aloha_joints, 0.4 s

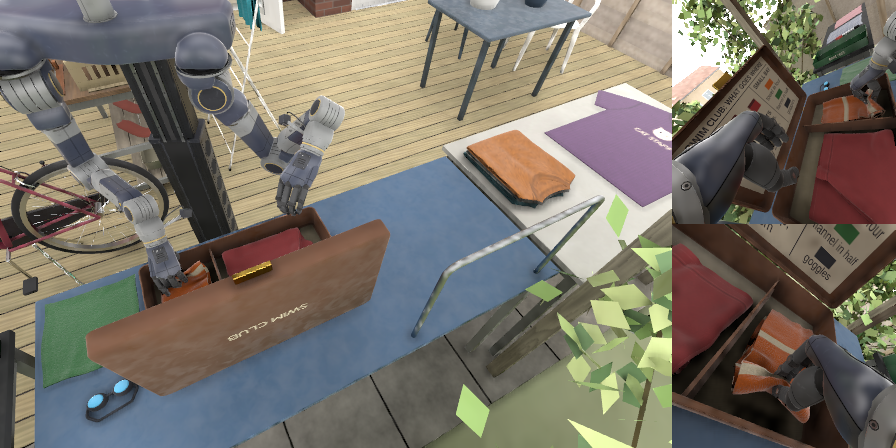R joints -25 -3 -24 98 -18 -59 33, 354 60 858, 1 6 -100, 93 36 3, 7, tips 14 28 124, 21 49 125, 3 50 127, -13 47 122, -28 85 110. L joints 103 31 -34 114 85 -114 -47, 287 396 1112, 22 -13 -97, -83 49 -26, 42, tips 15 -18 124, 21 -75 125, 4 -76 125, -13 -76 122, -27 -78 109. Torso joints 694. Base. Camera 897 463 1806, -61 5 -79, 5 100 2
[1.805, 0.542, -0.587, 1.997, 1.480, -1.995, -0.821, 0.44, 0.015, -0.018, 0.124, 0.021, -0.075, 0.125, 0.004, -0.076, 0.125, -0.013, -0.076, 0.122, -0.027, -0.078, 0.109, -0.437, -0.053, -0.414, 1.702, -0.323, -1.033, 0.575, 0.07, 0.014, 0.028, 0.124, 0.021, 0.049, 0.125, 0.003, 0.050, 0.127, -0.013, 0.047, 0.122, -0.028, 0.085, 0.110, 0.694, 0.000, 0.000, 0.000]

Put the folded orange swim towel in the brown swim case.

[1.805, 0.542, -0.587, 1.997, 1.480, -1.995, -0.821, 0.44, 0.015, -0.018, 0.124, 0.021, -0.075, 0.125, 0.004, -0.076, 0.125, -0.012, -0.076, 0.122, -0.027, -0.078, 0.109, -0.437, -0.045, -0.415, 1.687, -0.321, -1.026, 0.578, 0.05, 0.015, 0.029, 0.123, 0.021, 0.065, 0.126, 0.004, 0.067, 0.126, -0.014, 0.069, 0.123, -0.028, 0.080, 0.110, 0.694, 0.000, 0.000, 0.000]
